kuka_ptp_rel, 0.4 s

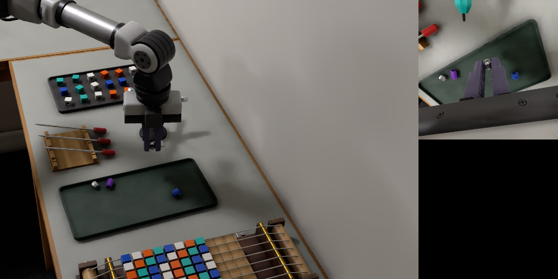R joints -43 92 93 104 89 86 -127, 736 -74 82, 1 0 -100, 92 -40 1, 12. Torso joints 637. Base. Camera 280 -969 930, 43 64 -64, 86 -50 7

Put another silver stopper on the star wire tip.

PTP_REL {A1 -4.98, A2 0.70, A3 -0.71, A4 -0.08, A5 -0.93, A6 0.83, A7 19.74}
GRIP(0.0)
